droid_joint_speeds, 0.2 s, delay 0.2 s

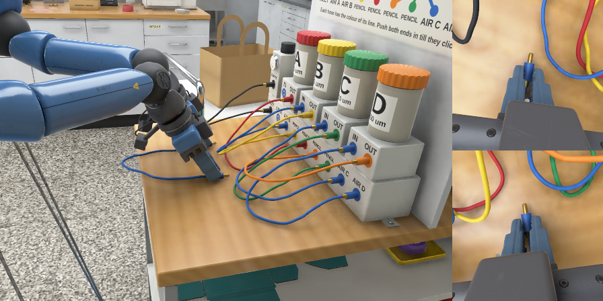R joints -36 -5 94 -23 -65 47, 459 -38 18, 53 -5 -85, -10 -99 0, 11. L joints -25 -8 97 -20 -63 41, 470 107 18, 53 9 -84, 18 -98 0, 11. Torso joints 831. Base. Camera 286 -693 415, 26 85 -46, 96 -27 5

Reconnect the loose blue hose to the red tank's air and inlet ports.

[0.15, -0.08, 0.54, 0.27, -0.23, -0.29, 1.00, 0.26, 0.03, 0.43, 0.26, -0.32, -0.57, 0.99, 0.000, 0.000, 0.000, 0.00]
